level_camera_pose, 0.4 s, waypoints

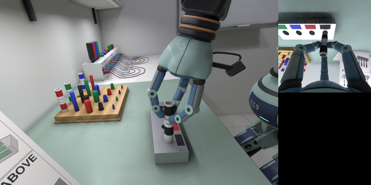R 47 169 258, -28 96 2, -50 -13 -85, 15, tips 0 -18 147, 13 7 146, -12 6 146. Base. Camera 277, -4 41 91, 100 9 0
R512542315472596502450487415015t500500500i500500500m500500500 B500500500

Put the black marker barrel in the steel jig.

R512545314472596504450488414001t500510495i491490494m506495496 B499500500
